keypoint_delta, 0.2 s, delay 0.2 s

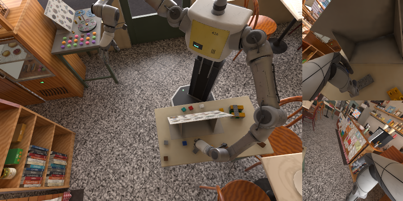R -319 714 697, 0 100 0, -58 0 -82, 104, tips 9 -10 133, 25 112 135, 6 113 135, -11 113 131. L 224 1195 224, 0 100 1, 71 0 -70, 10, tips 17 -32 122, 18 -69 124, 7 -47 80, -11 -44 71. Base. Camera 1268, -10 88 46, 99 11 0

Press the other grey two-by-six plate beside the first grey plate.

R502499500499500501499500501m500500500 L498521500496500500502501494t500500500i500500500m500500500r500499500 B500500500
